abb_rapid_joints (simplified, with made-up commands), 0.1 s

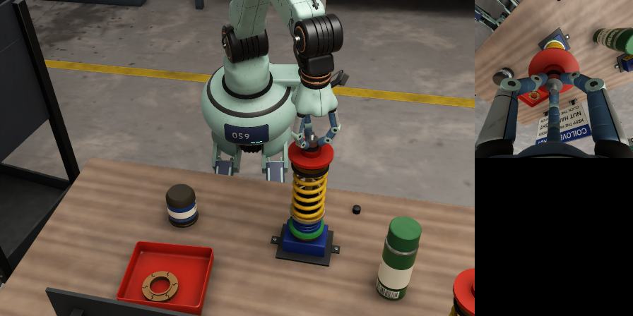R joints -22 18 70 -4 82 5, 488 186 360, -1 0 -100, 96 30 -1, 23, tips 0 -20 146, 17 9 146, -17 10 146. Torso joints 166. Base. Camera 1410 129 1097, -75 -9 -65, -8 100 -4
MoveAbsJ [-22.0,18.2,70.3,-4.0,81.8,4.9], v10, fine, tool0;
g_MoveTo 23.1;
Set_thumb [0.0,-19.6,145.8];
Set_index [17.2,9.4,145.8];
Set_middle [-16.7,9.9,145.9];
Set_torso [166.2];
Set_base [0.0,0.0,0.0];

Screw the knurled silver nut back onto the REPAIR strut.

MoveAbsJ [-21.9,18.1,70.2,-3.8,81.8,31.8], v10, fine, tool0;
g_MoveTo 8.4;
Set_thumb [0.0,-5.5,139.2];
Set_index [-0.9,-0.7,135.5];
Set_middle [0.4,-0.1,136.7];
Set_base [0.1,0.0,0.0];
